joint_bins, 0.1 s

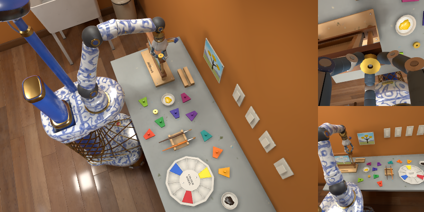R joints -23 20 -20 92 7 70 136, 516 56 1087, -1 -1 -100, -70 -71 1, 26, tips 0 -21 146, 17 10 145, -21 10 146. Torso joints 555. Base. Camera 268 -806 2285, 9 42 -90, 93 -36 -8

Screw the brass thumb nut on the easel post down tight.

123 130 121 127 131 129 167 50 128 127 128 128 129 128 128 128 128 128 128 128 128
